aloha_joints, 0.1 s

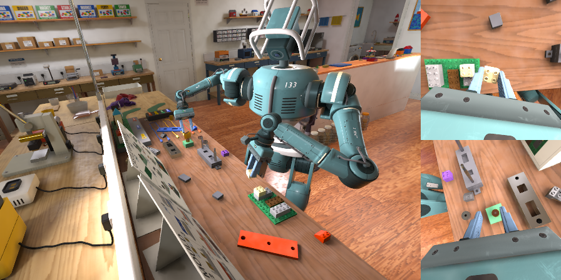R joints 90 143 -105 116 -57 71 -89, 150 -475 92, 39 48 -78, 79 -61 1, 39. L joints 56 23 -69 128 -126 101 47, 338 5 91, 22 -23 -95, -69 -73 1, 30. Torso joints 439. Base. Camera 983 290 583, -72 -53 -45, -57 82 -6
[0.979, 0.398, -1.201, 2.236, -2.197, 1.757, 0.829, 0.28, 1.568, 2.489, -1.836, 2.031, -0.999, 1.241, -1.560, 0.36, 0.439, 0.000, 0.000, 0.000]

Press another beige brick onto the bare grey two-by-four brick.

[0.978, 0.552, -1.114, 2.238, -2.140, 1.723, 0.777, 0.00, 1.375, 2.559, -1.848, 2.161, -0.918, 1.083, -1.641, 0.36, 0.438, 0.000, 0.000, 0.000]
